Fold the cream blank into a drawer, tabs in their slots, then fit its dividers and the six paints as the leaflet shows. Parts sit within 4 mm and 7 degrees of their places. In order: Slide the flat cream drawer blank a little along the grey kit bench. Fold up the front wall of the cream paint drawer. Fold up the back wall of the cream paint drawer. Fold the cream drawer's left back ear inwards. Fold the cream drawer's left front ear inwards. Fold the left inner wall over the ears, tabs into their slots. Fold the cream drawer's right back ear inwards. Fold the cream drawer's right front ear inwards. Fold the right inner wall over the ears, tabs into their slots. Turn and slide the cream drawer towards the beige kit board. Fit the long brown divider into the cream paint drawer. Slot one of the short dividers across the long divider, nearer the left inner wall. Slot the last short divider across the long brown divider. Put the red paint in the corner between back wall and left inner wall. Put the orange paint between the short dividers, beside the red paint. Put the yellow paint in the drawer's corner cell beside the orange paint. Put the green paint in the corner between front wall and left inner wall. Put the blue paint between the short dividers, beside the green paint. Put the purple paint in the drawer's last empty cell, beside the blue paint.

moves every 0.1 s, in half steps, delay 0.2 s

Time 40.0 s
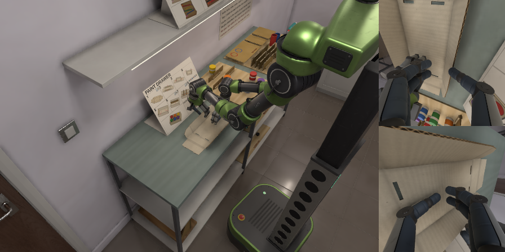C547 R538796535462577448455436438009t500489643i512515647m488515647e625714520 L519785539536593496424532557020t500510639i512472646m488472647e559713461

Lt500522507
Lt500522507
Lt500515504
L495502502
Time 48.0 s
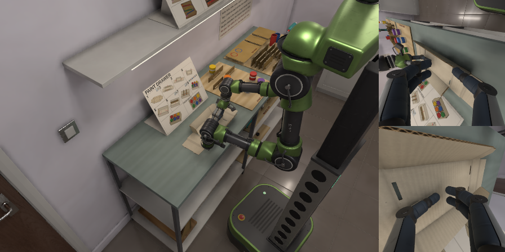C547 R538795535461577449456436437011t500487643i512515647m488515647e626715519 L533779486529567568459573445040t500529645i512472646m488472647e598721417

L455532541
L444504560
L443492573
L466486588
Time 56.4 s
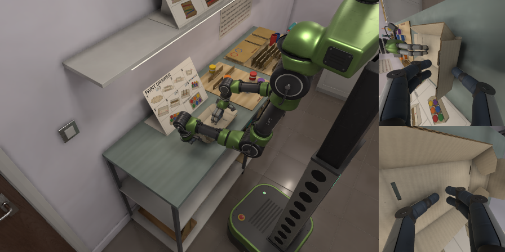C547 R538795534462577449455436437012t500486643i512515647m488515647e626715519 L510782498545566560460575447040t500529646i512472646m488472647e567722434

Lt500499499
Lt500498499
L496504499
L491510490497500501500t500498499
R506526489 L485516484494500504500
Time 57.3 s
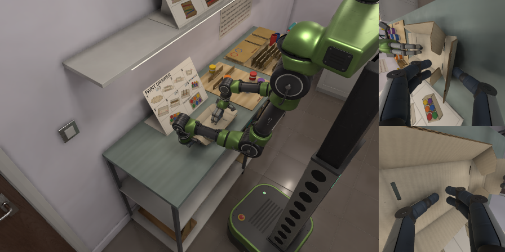C547 R538795534462577449455436437013t500485644i512515647m488515647e626715519 L508784495543569558458572445040t500529645i512472646m488472647e567722434

R510454502517464506500t500483502
R505464504535430515500t500499500
R501478503548406520500t500521498
R499484502552396521500t500526496
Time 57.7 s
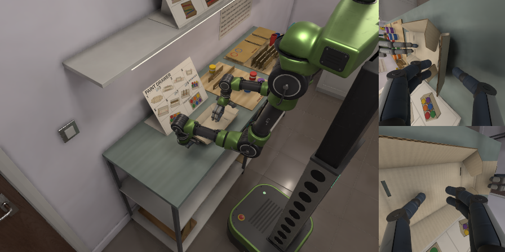C547 R538788534464578448459437434042t500456650i512515647m488515647e629716517 L506785495543569558458572445040t500529645i512472646m488472647e567722434

R497486503554396522500t500522496
R499486504556394523500
R501486503556394523500
R504486501554398522500
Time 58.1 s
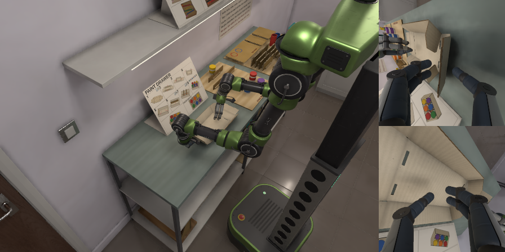C547 R538784535482589457513459410019t500479647i512515647m488515647e631718514 L507784495543569558458572445040t500529645i512472646m488472647e567722434

R503488503544412518500
R504492501535432515500
R501494503522460510500
hold
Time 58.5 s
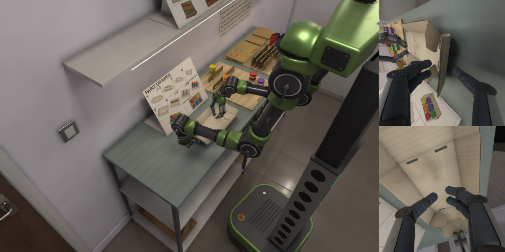C547 R538782536490598481572493431015t500483646i512515647m488515647e640720509 L507784495543569558458572445040t500529645i512472646m488472647e567722434

hold
hold
hold
hold
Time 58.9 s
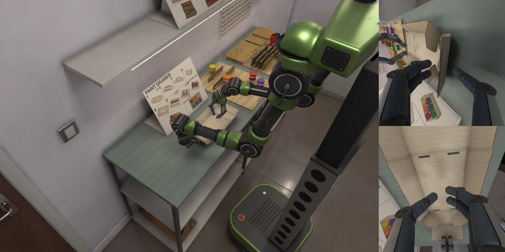C547 R538782536489599487580501440015t500483646i512515647m488515647e641721509 L507785495543569558458572445040t500529645i512472646m488472647e567722434

R504500499
R507500498 L506498500
L507498498
hold
L504498499
hold
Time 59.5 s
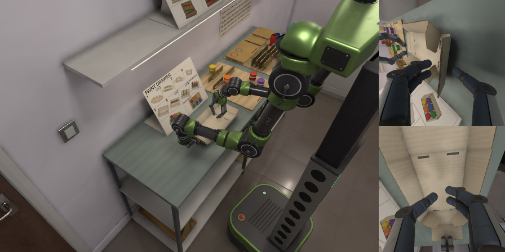C547 R539782536489598486580500440015t500483646i512515647m488515647e642721509 L507785495543569558458572445040t500529645i512472646m488472647e567722434

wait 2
Rt500493502i500507502m500507502
Rt500468504i500532504m500532504
Rt500442498i500558499m500558499
Rt500428484i500573484m500573484
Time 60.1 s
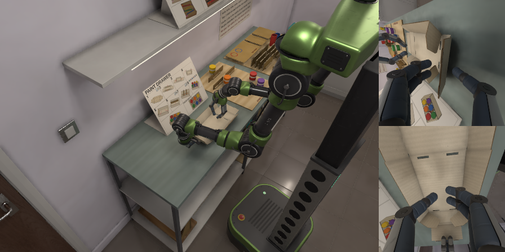C547 R539782536489598486580500440017t500482646i512516647m488516647e642721509 L507784495543569558458572445040t500529645i512472646m488472647e567722434

Rt500446481i500554483m500554483
Rt500465480i500536481m500536481
Rt500484488i500517488m500517488
hold
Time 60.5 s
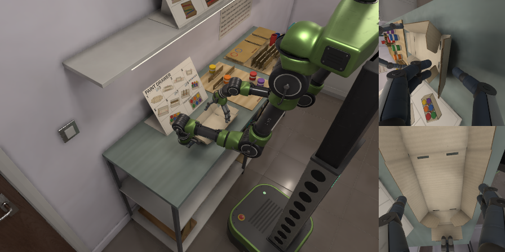C547 R539782536489598486580500440126t500413638i512585641m488585641e642721509 L507784495543569558458572445040t500529645i512472646m488472647e567722434

Ri500504496m500504496
R506518507500498500500
R512542515
R513554517
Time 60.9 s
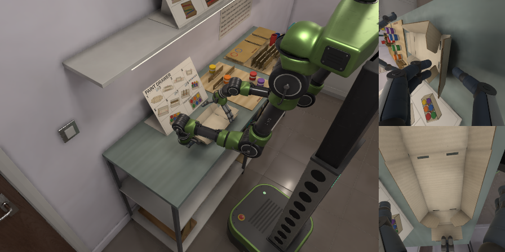C547 R539782536489598486580500440126t500398628i512601629m488601629e642721509 L507784495543569558458572445040t500529645i512472646m488472647e567722434

R511548510500498500500
R505530504
hold
hold
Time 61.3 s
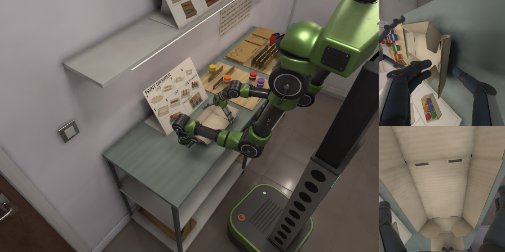C547 R540789538490598486580500440126t500398627i512601629m488601629e642721509 L507784495543569558458572445040t500529645i512472646m488472647e567722434

R503500499
hold
Rt500505504i500498502m500498502
Rt500517513i500490508m500490508
Ri500486510m500486510
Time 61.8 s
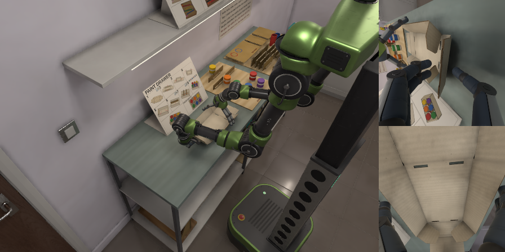C547 R540791539490599486581500441126t500398627i512601629m488601629e641721509 L507784495543569558458572445040t500529645i512472646m488472647e567722434

Rt500519512i500483511m500485510
Rt500523513i500483511m500483510
Rt500526513i500483510m500483510
Rt500523510i500483508m500482508
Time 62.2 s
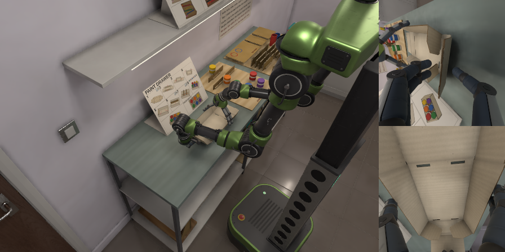C547 R540790539489598487581501441126t500409636i512591637m488590638e641721509 L508784495543569558458572445040t500529645i512472646m488472647e567722434

Rt500521508i500482508m500483507
Rt500516507i500484507m500484507
Rt500511506m500488506
hold
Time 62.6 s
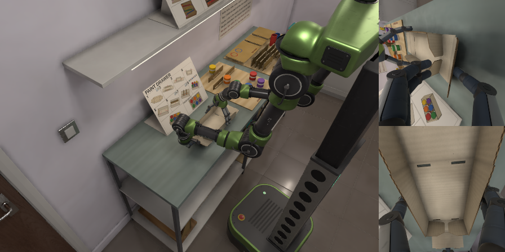C547 R540790539489598487581501441126t500426645i512578644m488576645e641721509 L507784495543569558458572445041t500530646i512472646m488472647e567722434

hold
hold
L515490516503500497500t500498499
L529480532507498494500
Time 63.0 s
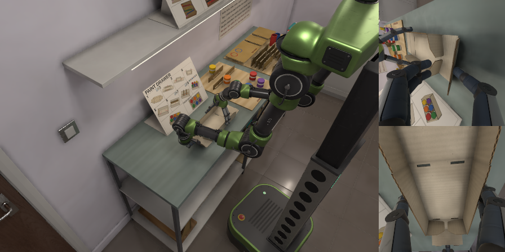C547 R540789539488598487581502441126t500424646i512575646m488575647e642721509 L508784495543569558458572445041t500530646i512472646m488472647e567722434

L537464543515498488500t500497499
L540454549521500484500
Rm500501499 L541456551524500481500t500496500
Rm500503498 L543468556524500481500t500496500
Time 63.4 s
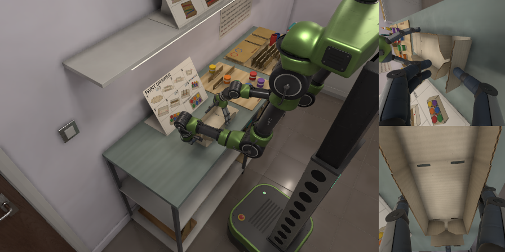C547 R540789539488598487581502441126t500424646i512575646m488575647e642721509 L512781500545565561461576448042t500531645i512472646m488472647e568722434

Rt500510504m500506496 L539484550523500483500t500498500
Rm500505496 L534496542521500484500t500501500
Ri500490504m500501499 L525506530520500486500
Rm500498501 L519514524515500488500
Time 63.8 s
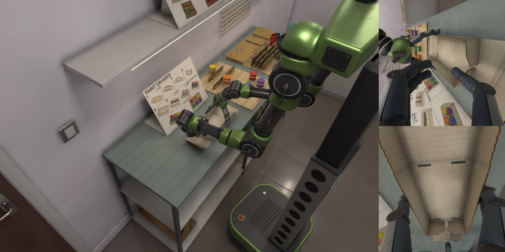C547 R540789539488598487580502441126t500426647i512575646m488578644e642721509 L519775509552550569470586460038t500527645i512472646m488472647e569722434

L517518519508500495500
L513520517497500503500
L513520516485500512500
L510520512476500519500
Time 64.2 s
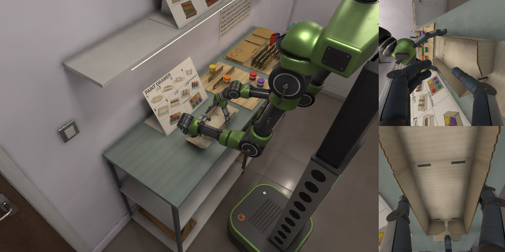C547 R540789539488599487580502441126t500426647i512575646m488577645e642721509 L522778514554542573475591466039t500529645i512472646m488472647e569722435

L509518510474500518500
L505516504479500518500
L503508503486500510500
L501500498494500504500
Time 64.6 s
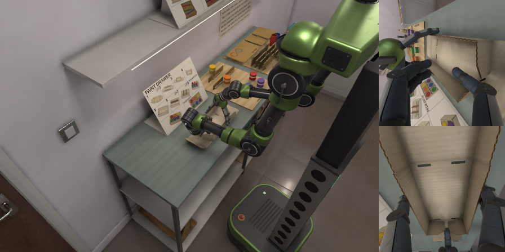C547 R540789539488598487580502441126t500426647i512575646m488577645e642721509 L524782516549557566466582454039t500529645i512472646m488472647e570722435

L495472492507500494500
L485450477517500489500
L466452453517500487500
L449474430514500490500
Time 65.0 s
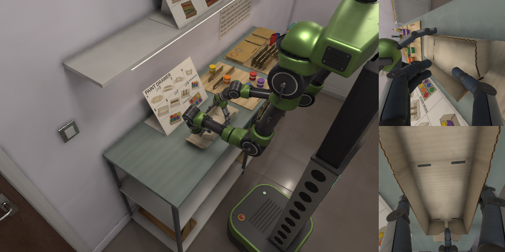C547 R540789539488598487580502441126t500426647i512575646m488577645e642721509 L523780515549558565466582454039t500529645i512472646m488472647e570722435

L435500415509500493500
L431520409508500495500
L435534415509500493500
L445540424508500495500
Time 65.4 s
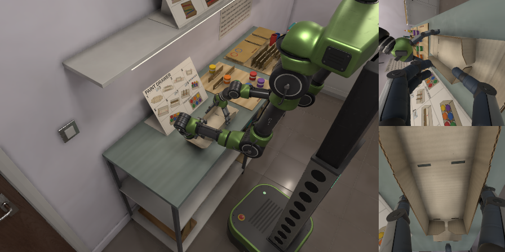C547 R540789539488598487580502441126t500426647i512575646m488577645e642721509 L515776503552549570471587461039t500529645i512472646m488472647e568722433

L465532451506500496500
L484516475
hold
hold
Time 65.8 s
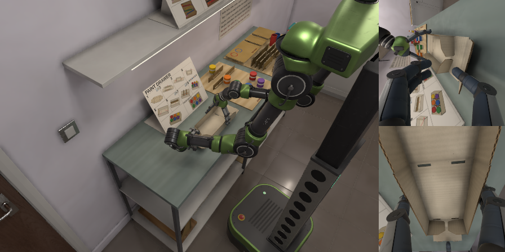C547 R540789539488599487580502441126t500426647i512575646m488577645e642721509 L506782491554543572474590465039t500529645i512472646m488472647e560720433

L502500501
L500498500497500503500t500505500i500496500m500496500
L497494497485500512500t500509500i500492500m500492500
L495490492471500521500t500508500
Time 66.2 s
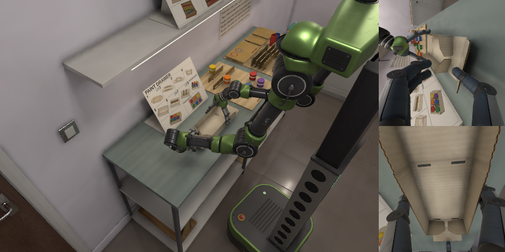C547 R540789539488599487580502441126t500426647i512575646m488577645e642721509 L506782491554544572474590465039t500529645i512472646m488472647e560720433

L492496486456500533500
L491508484447500540500
L490528486441500544500
L493540491441500544500
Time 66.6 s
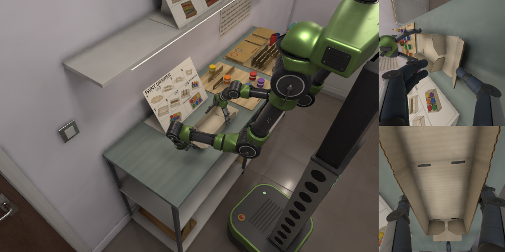C547 R540789539488599487580502441126t500426647i512575646m488577645e642721509 L504781489547563562463578450055t500537645i512465646m488465647e564721433

L496532494456500533500
hold
hold
hold
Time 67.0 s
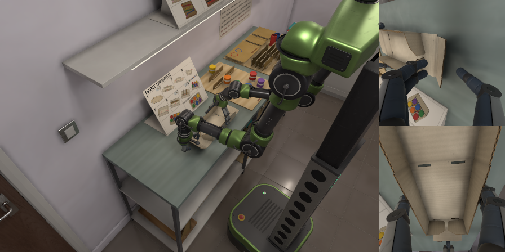C547 R540789539488598487580502441126t500426647i512575646m488577645e642721509 L502788487528588538447547429055t500537645i512464646m488464647e569722434

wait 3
L500500500
hold
L499500502
hold
hold
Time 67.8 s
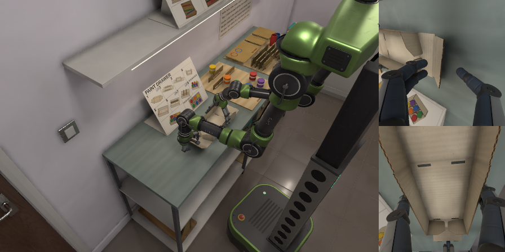C547 R540789539488599487580502441126t500426647i512575646m488577645e642721509 L502788487528588538447547429055t500537645i512464646m488464647e569722434

hold
L510512508493498512500
L517524517485496524500
L520532520480494531500
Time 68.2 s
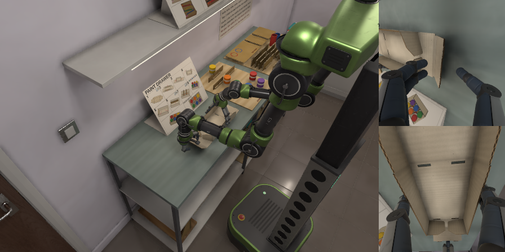C547 R540789539488599487580502441126t500426647i512575646m488577645e642721509 L502788487527589537447546429055t500537645i512464646m488464647e569722434

L518530521481496529500
L527524531485496522500
L537512545490498516500
L542498554490498516500
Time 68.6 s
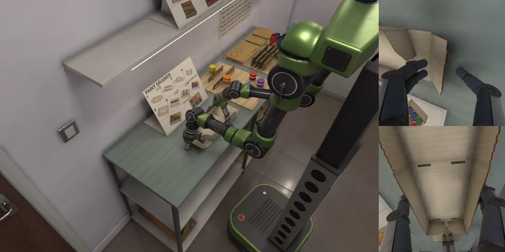C547 R540789539488598487580502441126t500426647i512575646m488577645e642721509 L505793490512595528443530423055t500537645i512464646m488464647e573722433

L539488550489498517500
L534480542486500520500
L528476534487500519500
L522470527492500510500i500495501m500496500
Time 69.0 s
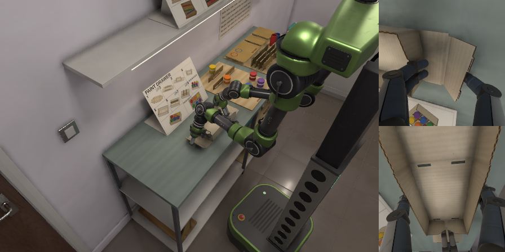C547 R540789539488599488581502441126t500426647i512575646m488577645e642721509 L511793499500598520441517421053t500537645i512468646m488467646e575722435

L518468521501500496500i500494501m500493501
L515466518513502481500m500490501
L512466515522504470500i500494501m500490501
L508466514527504461500t500498500i500495500m500495500
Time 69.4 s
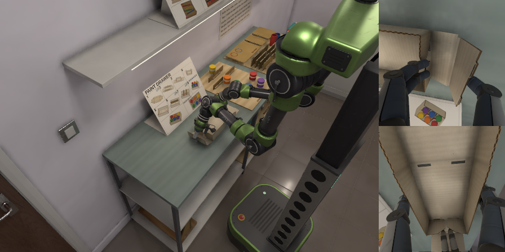C547 R540789539488599487581502441126t500426647i512575646m488577645e641721509 L514787503499598519441515421056t500539645i512465647m488466646e575722436

L506470513530504460500i500499500m500501500
L508474514530506460500i500502500
L510476514530506464500t500497501
L510480514528504470500t500496501
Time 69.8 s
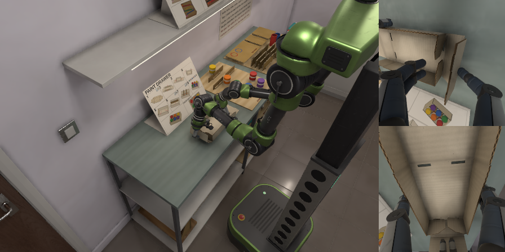C547 R540789539488599487581502441126t500426647i512575646m488577645e642721509 L516783505518593533445537426060t500539645i512462647m488462647e573722436

L510486512525502477500
L509492510522500480500
L507494509521500484500t500498500
L508494507521500484500
